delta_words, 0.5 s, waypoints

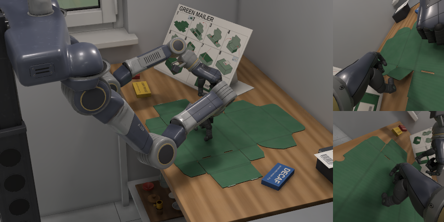R 116 959 1506, 1 100 0, -41 1 91, 40, tips 15 9 115, 15 84 117, 6 44 74, -10 40 66, -22 39 60. L 175 915 1693, 23 97 -1, -90 22 37, 26, tips 18 -19 106, 16 -76 107, 6 -44 74, -10 -40 66, -21 -39 60. Base. Camera 1769, 0 50 87, 100 0 0

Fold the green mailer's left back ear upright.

R down 10 near 1 tipnear 2 open 3t500500500i498507502m500500501r500500500l501500500 L left 5 down 41 away 12 tipnear 4 cw 1 tipright 9 open 1t499502500i500500500m500500500r500500500l500500500 B500500500
